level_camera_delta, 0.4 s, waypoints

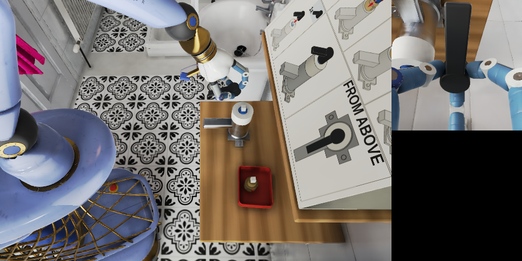R 93 549 456, 53 85 -1, 42 -26 87, 24, tips 0 -22 144, 17 10 144, -16 10 144. Camera 1486, -2 86 50, 100 3 0

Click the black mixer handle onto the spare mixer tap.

R518476443501502542485t500516493i480489488m520488488
